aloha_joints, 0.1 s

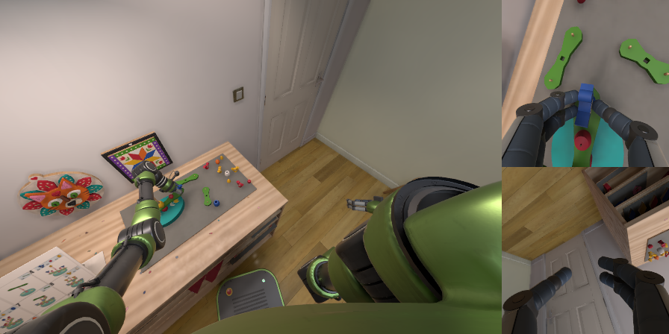R joints 75 -3 110 21 -68 -148, 316 -596 209, 62 16 -76, -1 98 20, 35, tips 0 -27 146, 12 25 147, -12 26 147. L joints 11 34 51 26 -104 22, 672 261 127, 34 -11 -94, -77 -60 -20, 17, tips 0 18 146, 12 -16 147, -12 -16 148. Torso joints 816. Base. Camera 106 -20 963, 58 -16 -80, -26 -97 0
[0.187, 0.594, 0.893, 0.451, -1.820, 0.380, 0.13, 0.000, 0.018, 0.146, 0.012, -0.016, 0.147, -0.012, -0.016, 0.148, 1.304, -0.057, 1.922, 0.371, -1.180, -2.588, 0.28, 0.000, -0.027, 0.146, 0.012, 0.025, 0.147, -0.012, 0.026, 0.147, 0.816, 0.000, 0.000, 0.000]

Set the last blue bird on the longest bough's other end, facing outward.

[0.187, 0.544, 1.023, 0.455, -1.859, 0.401, 0.22, 0.000, 0.025, 0.145, 0.012, -0.023, 0.146, -0.012, -0.024, 0.147, 1.305, -0.057, 1.922, 0.372, -1.181, -2.589, 0.28, 0.000, -0.027, 0.146, 0.012, 0.026, 0.147, -0.012, 0.026, 0.147, 0.816, 0.000, 0.000, 0.000]
